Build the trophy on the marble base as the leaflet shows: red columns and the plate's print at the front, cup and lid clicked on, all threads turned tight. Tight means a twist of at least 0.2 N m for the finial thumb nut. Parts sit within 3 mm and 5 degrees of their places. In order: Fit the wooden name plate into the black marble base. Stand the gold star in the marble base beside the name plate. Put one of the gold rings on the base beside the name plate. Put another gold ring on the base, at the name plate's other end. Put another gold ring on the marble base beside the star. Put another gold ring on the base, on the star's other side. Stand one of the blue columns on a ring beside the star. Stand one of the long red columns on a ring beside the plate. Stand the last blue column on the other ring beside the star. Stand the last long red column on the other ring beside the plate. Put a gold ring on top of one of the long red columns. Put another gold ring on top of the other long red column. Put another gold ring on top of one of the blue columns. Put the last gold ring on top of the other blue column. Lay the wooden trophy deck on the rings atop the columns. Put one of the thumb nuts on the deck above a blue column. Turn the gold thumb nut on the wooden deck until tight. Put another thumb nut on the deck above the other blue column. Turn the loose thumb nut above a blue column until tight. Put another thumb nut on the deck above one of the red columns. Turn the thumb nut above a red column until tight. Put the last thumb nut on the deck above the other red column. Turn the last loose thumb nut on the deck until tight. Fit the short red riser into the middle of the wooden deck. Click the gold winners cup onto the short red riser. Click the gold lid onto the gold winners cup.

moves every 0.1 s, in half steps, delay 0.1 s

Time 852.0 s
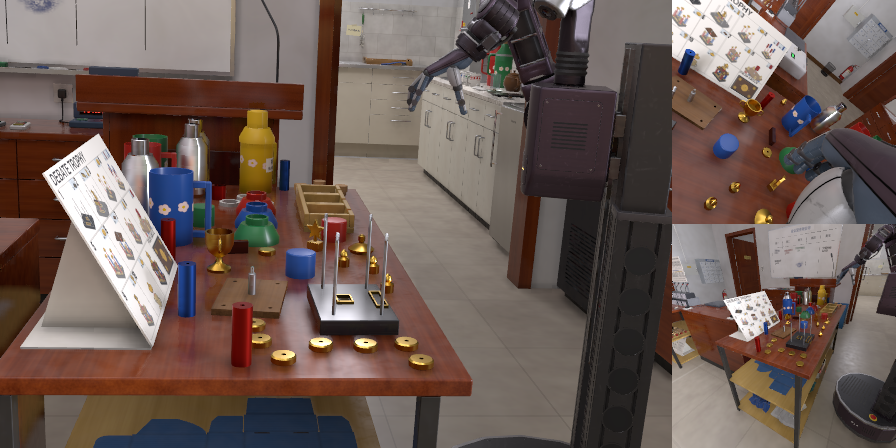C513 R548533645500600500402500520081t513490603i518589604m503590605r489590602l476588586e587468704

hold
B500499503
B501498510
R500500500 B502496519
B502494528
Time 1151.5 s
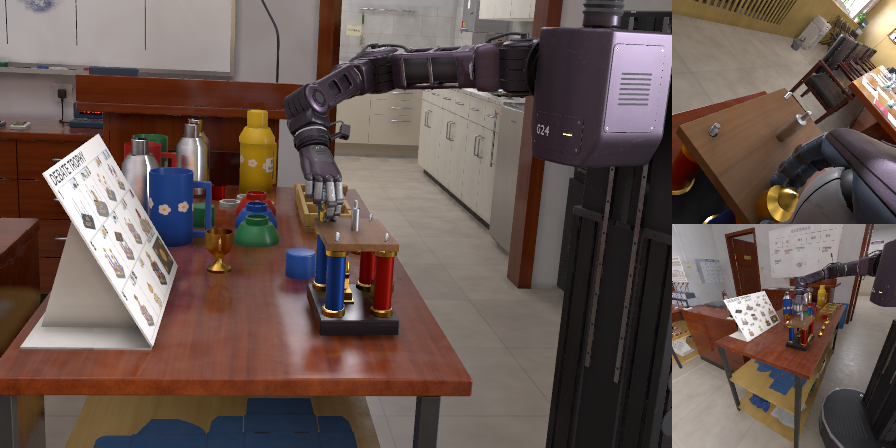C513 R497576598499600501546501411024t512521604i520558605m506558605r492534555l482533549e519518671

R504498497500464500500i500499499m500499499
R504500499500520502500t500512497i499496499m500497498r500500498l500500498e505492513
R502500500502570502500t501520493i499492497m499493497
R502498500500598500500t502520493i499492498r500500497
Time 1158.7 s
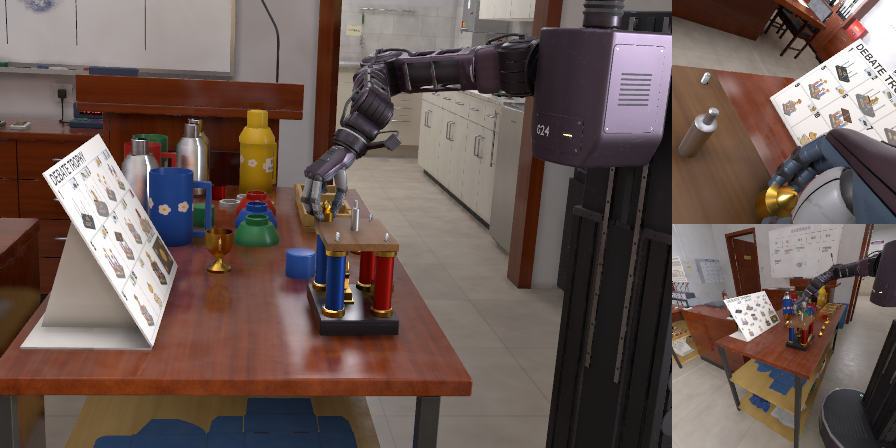C513 R497577599501600501413501450017t510524604i520555605m505554604r492533549l482533544e523520677

R501498496500444502500t501497500i500505500m500504500
R502500498500408500500i500503500m500503500
R502498500500404500500i500501500e518472529
R502498498500410500500t501499500m500501500r500500502l500500501
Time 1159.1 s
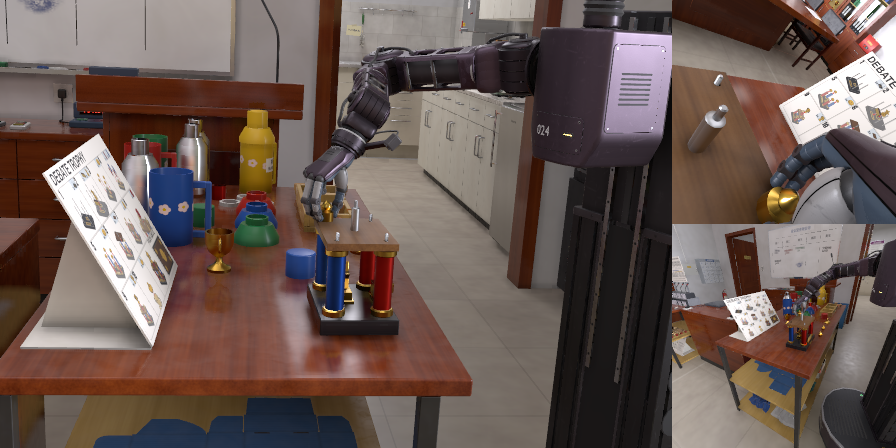C513 R497577598501600501428501430025t510520604i520559605m505558604r492533550l482533545e525518679

R500498498498414500500t502498500i500501500m500501500r500500503l500500503
R500498498498416500500m500502500
R500498498500414500500r500501503l500500503
R502498498500404500500m500501500r500500502
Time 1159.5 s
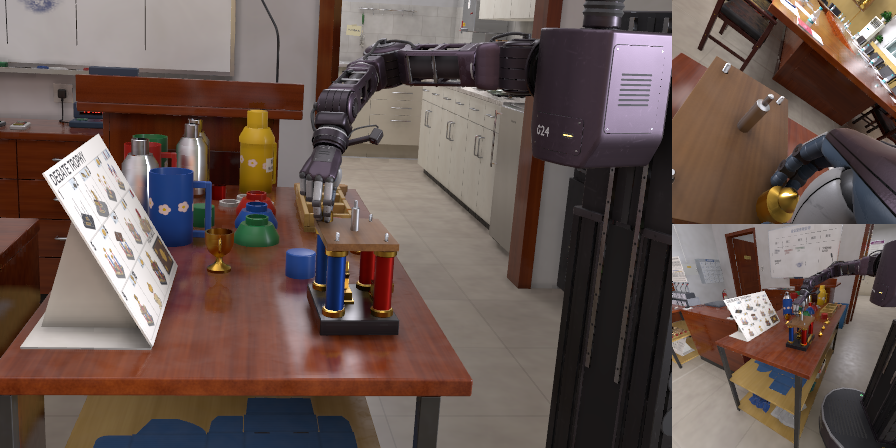C513 R497577598500600501483501401028t512519604i520560605m505559604r492533553l482533548e524515680

R504498497498396498500t501504500i500496500m500497501r500500502
R505498497498390498500l501500501
R505498497500396500500t500504500i500496500m500496500
R504498497500436500500t500499500i499500500m500499500e476504452
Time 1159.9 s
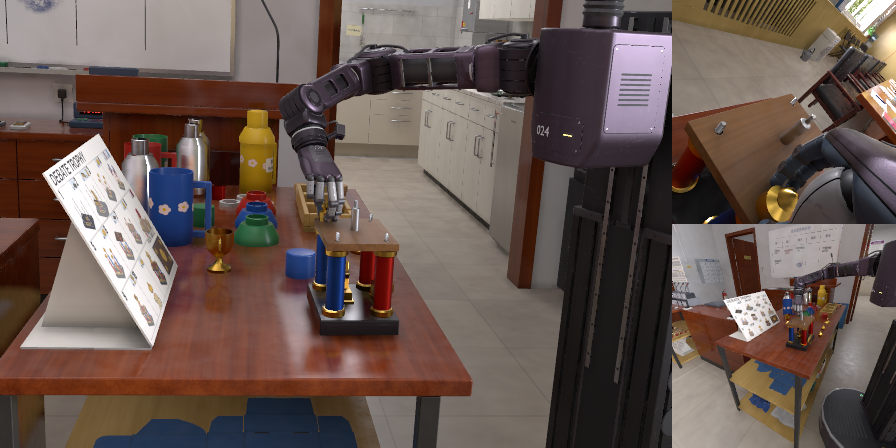C513 R497577598500600500554500416024t513521604i520557605m505558605r492534555l482533550e518518670

R502500498502484500500t500505499i499499500m500498499
R502500502502534502500t501513497i499495499m500495498r500500498l500500498
R504500501502570502500t502520494i499491498m500492497
R504498499500588500500i499492497r500500497l500500498e532488561
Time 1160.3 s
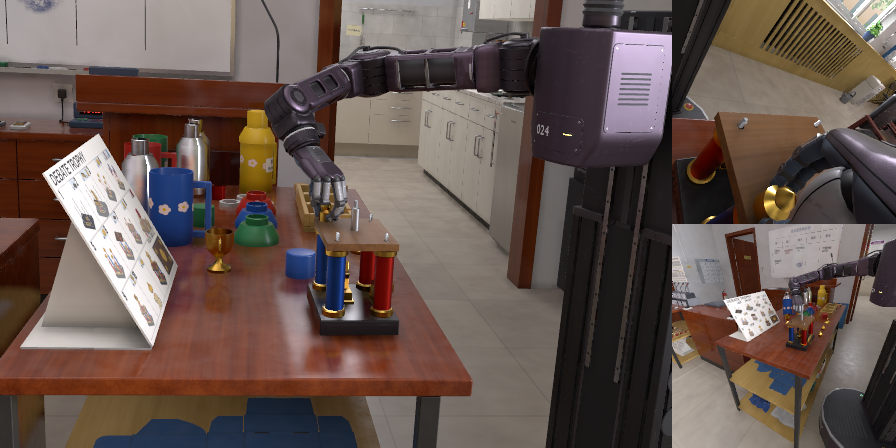C513 R497577598500600500568500426019t512523604i519556605m505554604r492534555l482533550e516518666

R504498499500590500500t504519494i499490497m499492497l500500498
R504498497500588502500t506519494r500500498
R504498497498584502500t504513496i499493498m500494498
R504498497496568501500t502504499i499498500m501499500r500500501l500500501
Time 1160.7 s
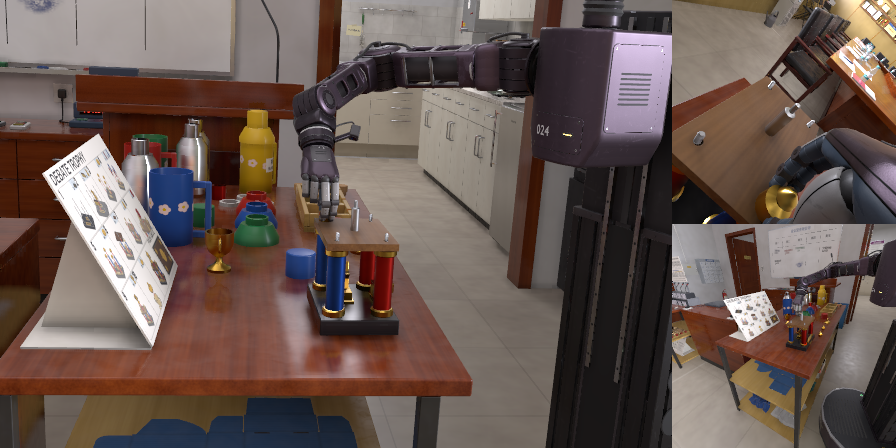C513 R497577598500600502511502401016t510525604i520554605m505553604r492534552l482533547e522516677

R504498497498548500500t500499500i500502500m501502500
Rt501497500i500504500m500504500
R504498497500504500500
R502498498500496500500e498492498
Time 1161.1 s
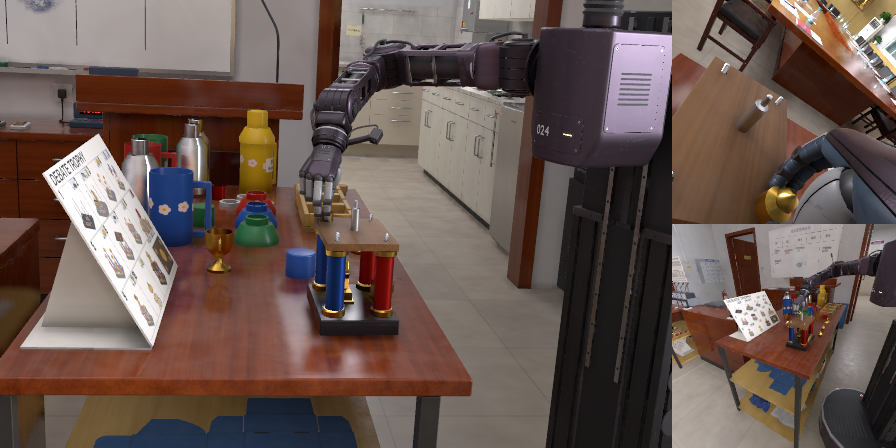C513 R497577598500600501476501403020t508522604i520556605m506555604r492533553l482533548e525515680

R502500498500496500500
Rt501500500
Rt501500500
Rt502500500
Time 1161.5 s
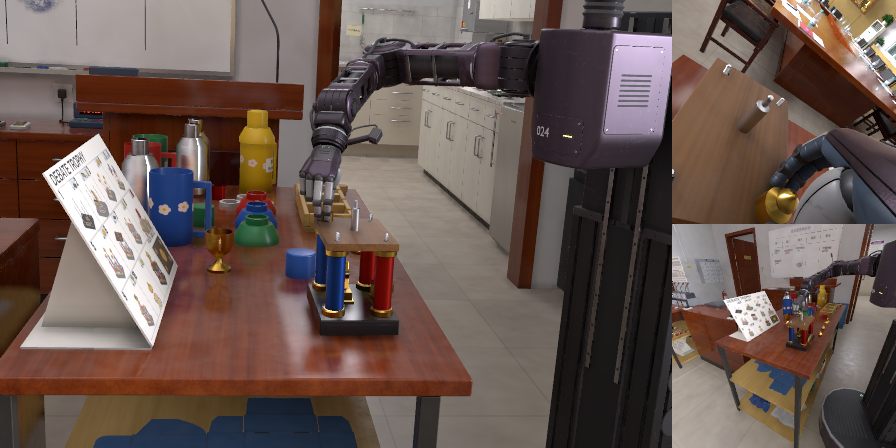C513 R497577598500600500478500403025t510520604i520558605m506557604r492534553l482533548e524514680

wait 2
Rt501501500
Rt503500500m500501501r500500502l500500502
R504498497t502499501i500496501m500497501r500500503
hold
Ri500495500m500495500
Ri500493500m500495500
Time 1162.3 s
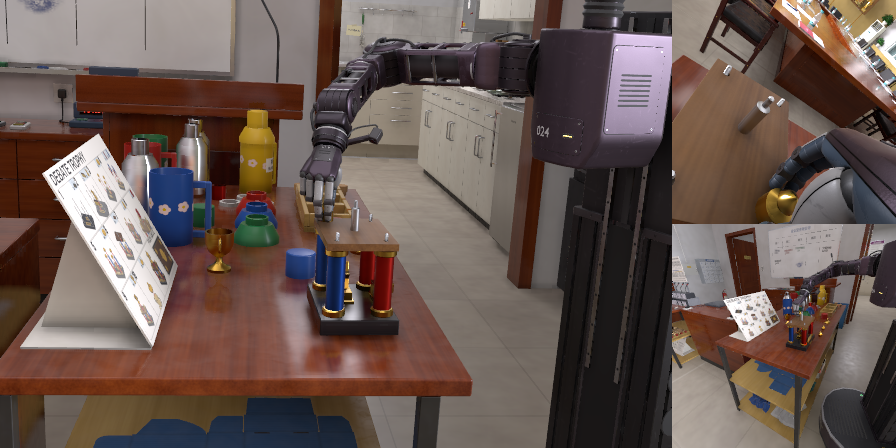C513 R497576598500600500478500403024t512519605i520556606m506556605r492533555l482533550e524514680

Ri500494500m500495500
Rt500503499i500499499m500499499
Rt501515496i499494497m499494497r500500499l500500499
Rt502525492i498489495m499490495r500500497l500500498
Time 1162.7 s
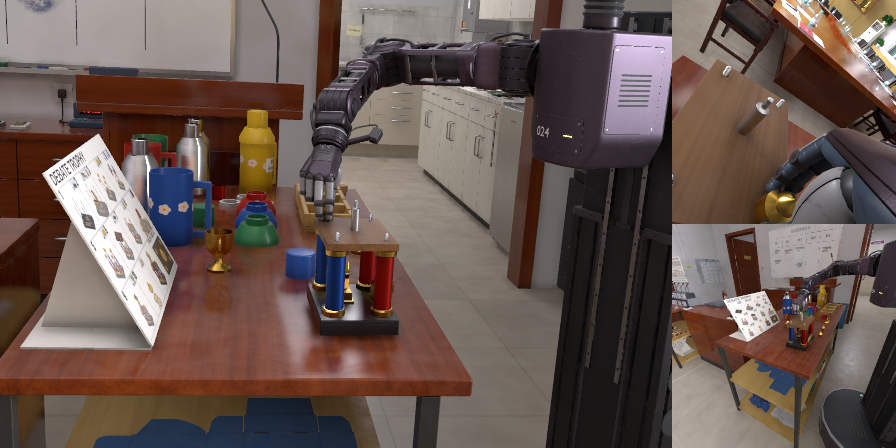C513 R497576598500600500478500403021t513519605i520551606m506553606r492533556l482533550e524514680

Rt503530489i497485494m499486493l501500498
Rt502528489r500500497l501501498
R500500498500516500500i497485494m499485493l501501498
R500500500500544500500r500500498l500500498
